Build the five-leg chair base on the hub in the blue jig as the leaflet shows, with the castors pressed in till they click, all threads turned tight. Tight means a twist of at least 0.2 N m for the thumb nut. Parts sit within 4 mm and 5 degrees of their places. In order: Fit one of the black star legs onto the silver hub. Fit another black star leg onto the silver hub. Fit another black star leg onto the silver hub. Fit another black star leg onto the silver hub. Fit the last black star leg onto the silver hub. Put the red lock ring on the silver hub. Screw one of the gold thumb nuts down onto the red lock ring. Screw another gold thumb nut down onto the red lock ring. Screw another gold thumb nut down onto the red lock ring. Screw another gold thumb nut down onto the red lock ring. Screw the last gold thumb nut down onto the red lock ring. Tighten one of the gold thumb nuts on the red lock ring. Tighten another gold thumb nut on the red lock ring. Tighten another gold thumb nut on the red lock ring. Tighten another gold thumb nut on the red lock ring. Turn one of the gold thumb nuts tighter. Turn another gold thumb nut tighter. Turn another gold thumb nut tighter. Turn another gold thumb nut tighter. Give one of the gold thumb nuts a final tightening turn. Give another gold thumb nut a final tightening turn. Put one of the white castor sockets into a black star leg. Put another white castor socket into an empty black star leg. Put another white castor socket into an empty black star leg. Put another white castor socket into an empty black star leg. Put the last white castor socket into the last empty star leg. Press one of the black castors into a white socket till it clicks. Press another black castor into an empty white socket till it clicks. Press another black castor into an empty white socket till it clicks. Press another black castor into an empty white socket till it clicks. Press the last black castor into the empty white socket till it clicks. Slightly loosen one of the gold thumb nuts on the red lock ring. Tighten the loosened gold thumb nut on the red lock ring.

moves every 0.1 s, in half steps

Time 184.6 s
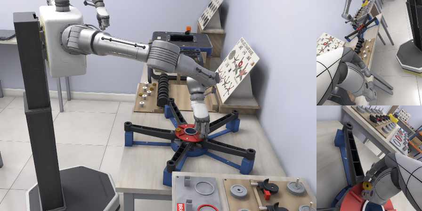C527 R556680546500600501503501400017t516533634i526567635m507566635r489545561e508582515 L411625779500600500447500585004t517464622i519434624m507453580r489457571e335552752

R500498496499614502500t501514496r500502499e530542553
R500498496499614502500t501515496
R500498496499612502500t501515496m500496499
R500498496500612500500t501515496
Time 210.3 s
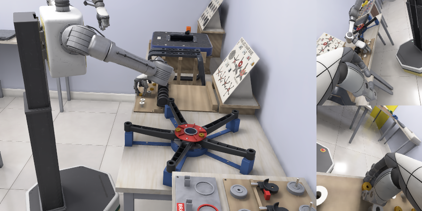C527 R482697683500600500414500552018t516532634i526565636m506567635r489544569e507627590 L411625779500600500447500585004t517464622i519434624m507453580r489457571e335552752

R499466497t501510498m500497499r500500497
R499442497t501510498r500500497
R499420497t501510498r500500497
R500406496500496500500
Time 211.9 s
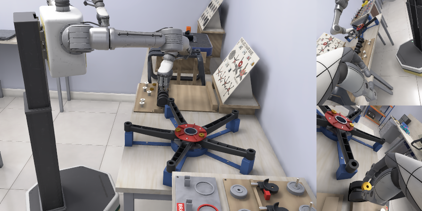C527 R519669641499600502466501406017t516533634i526565635m507567635r489546560e518588590 L411625779500600500447500585004t517464622i519434624m507453580r489457571e335552752

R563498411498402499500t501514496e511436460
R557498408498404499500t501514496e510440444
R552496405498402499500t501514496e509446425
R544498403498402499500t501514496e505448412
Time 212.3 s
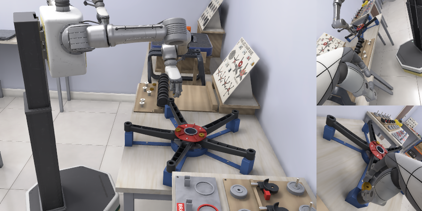C527 R531669622499600501537501407017t516533634i526565635m507567635r489546560e521574576 L411625779500600500447500585004t517464622i519434624m507453580r489457571e335552752

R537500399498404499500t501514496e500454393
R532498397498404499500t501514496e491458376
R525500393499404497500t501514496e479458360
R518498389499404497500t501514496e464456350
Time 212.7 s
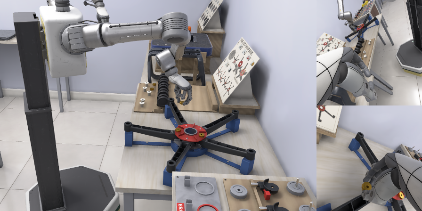C527 R538669600499600500589501454017t516533634i526565635m507567635r489546560e519564550 L411625779500600500447500585004t517464622i519434624m507453580r489457571e335552752

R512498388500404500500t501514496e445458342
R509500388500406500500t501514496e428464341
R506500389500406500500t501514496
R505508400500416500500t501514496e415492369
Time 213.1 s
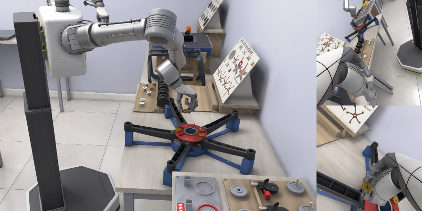C527 R540669578499600499598501521017t516533634i526565635m507567635r489546560e504556517 L411625779500600500447500585004t517464622i519434624m507453580r489457571e335553752

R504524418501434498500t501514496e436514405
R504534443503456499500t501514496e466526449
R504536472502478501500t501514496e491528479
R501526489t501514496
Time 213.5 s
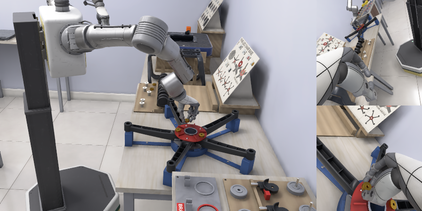C527 R541676568499600499588501547017t516533634i526565635m507567635r489546560e496560503 L411625779500600500447500585004t517464622i519434624m507453580r489457571e335552752

Rt501514496
Rt501512497i498492498m500495498
Rt501510497i498493498m500496498
Rt501510498
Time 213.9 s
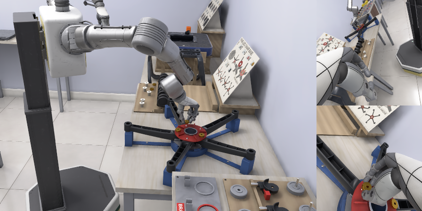C527 R541676568500600499588501547017t516533634i526565636m507567635r489546560e496561503 L411625779500600500447500585004t517464622i519434624m507453580r489457571e335552752

R501504498t501510498
R502512501t501510498
R500516500
R500514500
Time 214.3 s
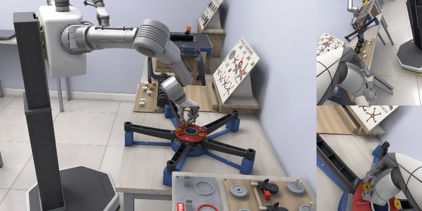C527 R541679568499600499588501547018t515532634i525565636m507567635r489546560e497563504 L411625779500600500447500585004t517464622i519434624m507453580r489457571e335552752

R499508497
Rt501512497i499493498m500497499
Rt501514496
R499504497t501515496i499492498m500496499
Rt501516496m500495499
R499502497501510498500t501515496
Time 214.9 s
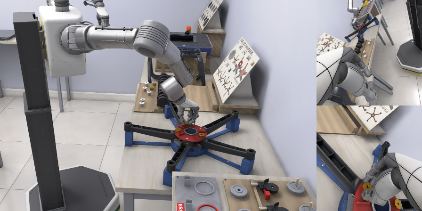C527 R541679569500600499588501547017t516532634i526565636m507566635r489546560e497563504 L411625779500600500447500585004t517464622i519434624m507453580r489457571e335552752

R499504497501528498500t501515495i498491497
R499504497501556498500t501515495
R499504497500588500500t502515495i498492497e533532532
R499504497500606500500t502515496
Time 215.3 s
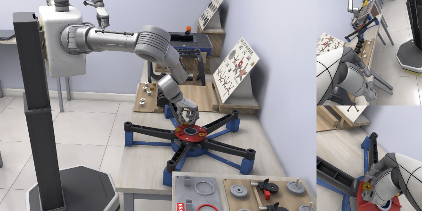C527 R541679568500600500598500518017t516532634i526564636m507566635r489546560e500568505 L411625779500600500447500585004t517464622i519434624m507453580r489457571e335552752

R499504497498612499500
R499504497498614499500e554542573
R499504497497614501500
R499504497499614502500
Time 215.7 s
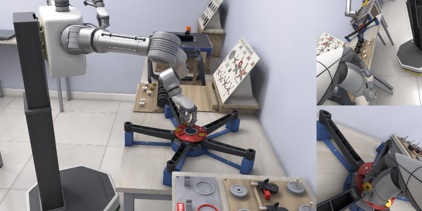C527 R542679568501600500573500432017t515531634i526564635m507565635r489546560e509576518 L411625779500600500447500585004t517464622i519434624m507453580r489457571e335553752

R499504497499614502500
R497504496499614502500e524542552
R499504497499612502500
R499504497499614502500
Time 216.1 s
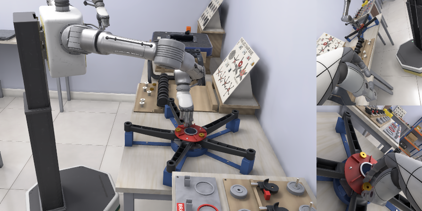C527 R541679568500600500498500400017t515532634i526564635m507565635r489546560e514584528 L411625779500600500447500585004t517464622i519434624m507453580r489457571e335552752

R499504497500614500500
R497504496500614500500
R497504496500612500500
R499504497500612500500
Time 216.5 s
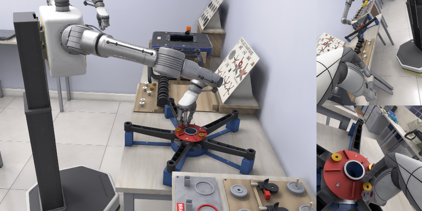C527 R541679568500600500424500435017t516532634i526564635m507566635r489546560e514593528 L411625779500600500447500585004t517464622i519434624m507453580r489457571e335552752

R499504497502614501500
R497504496502614501500
R498504495503614499500e471514445
R498504495503614499500
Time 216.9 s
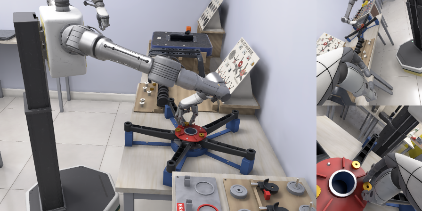C527 R541679568500600500401500513017t516532634i526564635m507566635r489546560e509597519 L411625779500600500447500585004t517464622i519434624m507453580r489457571e335552752

R497504496503614499500
R499504497502614501500
R500504496503614499500
R499504497503614499500
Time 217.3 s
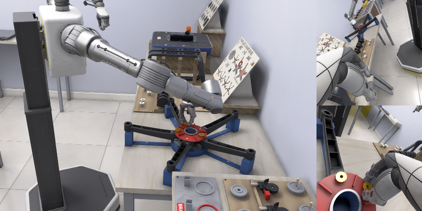C527 R541680569499600499435500576017t516532634i526565635m507566635r489546560e498596502 L411625779500600500447500585004t517464622i519434624m507453580r489457571e335552752

R497504496503614499500
R499504497503612499500
R499504497501608498500
R499504497501594498500
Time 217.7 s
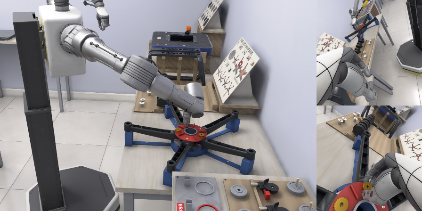C527 R541680569500600499521501598017t516533634i526565635m507566635r489546560e487588491 L411625779500600500447500585004t517464622i519434624m507453580r489457571e335552752

R499504497503574499500
R499502497503548499500
R499502497501524498500
hold
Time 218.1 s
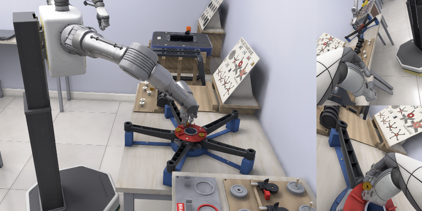C527 R541680569500600500557500582017t516532634i526565635m507566635r489546560e488579491 L411625779500600500447500585004t517464622i519434624m507453580r489457571e335552752

hold
hold
R498500495t501509498i499494499m500497499
R497498494t500501500i500499500m500499500
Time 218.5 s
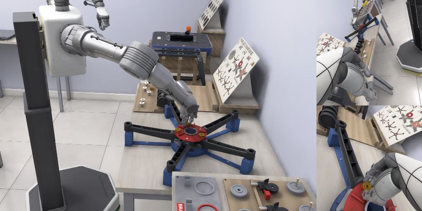C527 R541679568501600500557500582017t516533634i526565636m507566635r489546560e488578491 L411625779500600500447500585004t517464622i519434624m507453580r489457571e335552752

R497496494t500499500i500500499m500500499
R497494496500496500500i499500499m500500499
R497490496500472500500t500499499i499500499m500500499
R497486496500448500500t500498500i499500500m500501500
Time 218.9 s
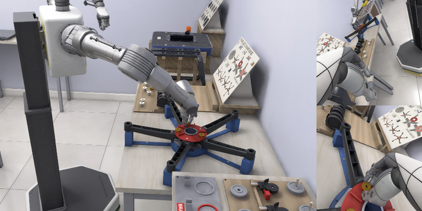C527 R541678568500600500545500589021t515531634i526568636m507569635r489546560e486580490 L411625779500600500447500585004t517464622i519434624m507453580r489457571e335552752

R497490496502434501500t499496500i500502500m500503500
R499494497502430501500t500497501
R500498500500440500500t500499500
R502500501500456500500i500502500m500501500r500499503
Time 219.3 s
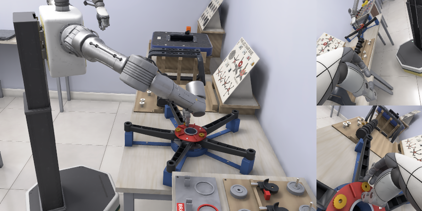C527 R541677568500600500505500600026t515528634i526570636m507571635r489546560e487589491 L411625779500600500447500585004t517464622i519434624m507453580r489457571e335552752

R500500500500476500500i499503500r500499506
Ri499502500r500499506
Rr500499506
Rr500499505
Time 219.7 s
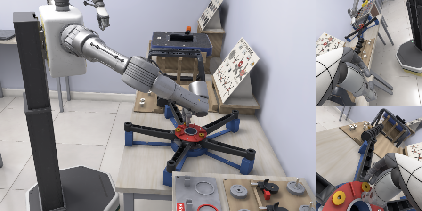C527 R541677568500600500494500600027t515529634i526572636m507572635r489544568e488590492 L411625779500600500447500585004t517464622i519434624m507453580r489457571e335552752

R498498499500498500500r500499504
R500498500500484500500
R500498500500466500500m500501500
R498500499500448500500
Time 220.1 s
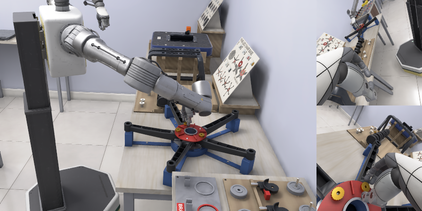C527 R541677568500600501476499597027t515529634i525572636m507572635r489544571e490592494 L411625779500600500447500585004t517464622i519434624m507453580r489457571e335552752

R498500499500432500500
R500500500500410500500e559520567
R500498500497394501500
R501498503497388501500
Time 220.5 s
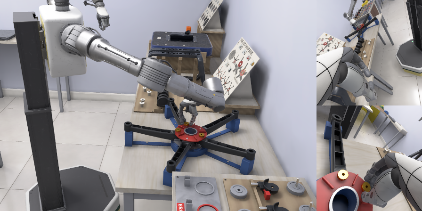C527 R542677568500600501420499560027t515529634i525572636m507573635r489544571e500595506 L411625779500600500447500585004t517464622i519434624m507453580r489457571e335552752

R499498502497386501500
R497498501497386501500
R498498499496386500500
R498498499496386500500
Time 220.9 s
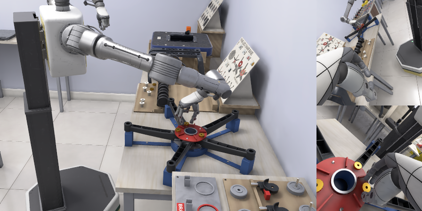C527 R542677568500600501402500480027t515529634i525572636m507573635r489544571e510596521 L411625779500600500447500585004t517464622i519434624m507453580r489457571e335552752

R499498502496386500500
R497498501498386499500
R498498499498386499500
R499498497498386499500
